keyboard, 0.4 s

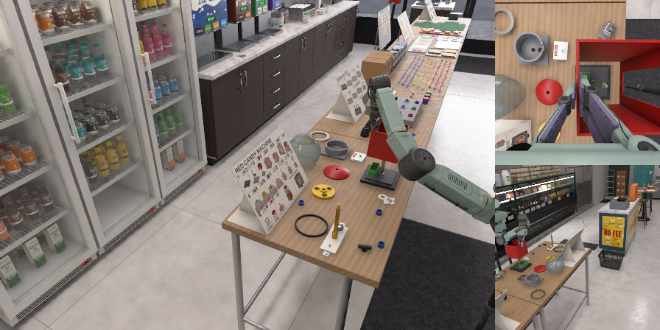R 546 742 1472, 16 94 30, 87 2 -50, 4. Base. Camera 998, -2 53 85, 100 3 0

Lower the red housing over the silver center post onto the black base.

> f79 x4
